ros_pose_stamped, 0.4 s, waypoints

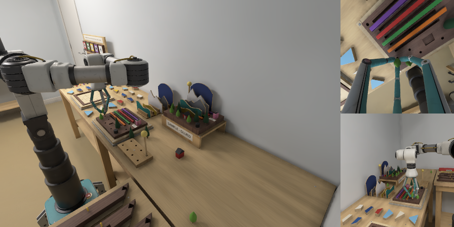R 324 -35 72, 0 0 -100, -92 -39 0, 16, tips 0 -13 199, 12 7 199, -14 9 199. Base. Camera 31 -996 554, 56 67 -48, 76 -65 -2
pose: {position: {x: 0.3237, y: -0.0353, z: 0.0723}, orientation: {x: -0.834, y: 0.552, z: 0.002, w: 0.001}}
gripper: {position: 0.0157}
thumb: {thumb_x: 0.0000, thumb_y: -0.0127, thumb_z: 0.1986}
index: {index_x: 0.0117, index_y: 0.0072, index_z: 0.1992}
middle: {middle_x: -0.0138, middle_y: 0.0086, middle_z: 0.1988}
base: {forward: 0.0000, left: 0.0000, turn_left: 0.000}

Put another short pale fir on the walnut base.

pose: {position: {x: 0.3248, y: -0.0357, z: 0.0628}, orientation: {x: -0.836, y: 0.548, z: 0.018, w: -0.004}}
gripper: {position: 0.0007}
thumb: {thumb_x: 0.0000, thumb_y: 0.0027, thumb_z: 0.1933}
index: {index_x: -0.0094, index_y: -0.0054, index_z: 0.1898}
middle: {middle_x: 0.0060, middle_y: -0.0031, middle_z: 0.1903}
base: {forward: 0.0000, left: -0.0001, turn_left: 0.000}
